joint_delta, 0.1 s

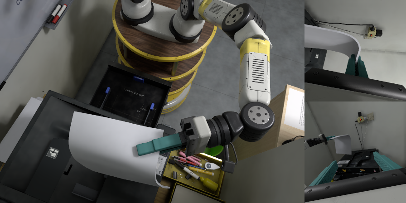R joints 24 -47 -16 139 69 54 86, 368 -221 633, 93 34 -12, 34 -94 -4, 110. L joints 31 43 38 45 48 63 0, 826 175 672, 56 -82 -7, -11 -15 98, 4. Camera 921 200 1204, -37 -8 -93, -34 94 6

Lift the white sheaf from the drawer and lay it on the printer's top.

L502501503502504498496496
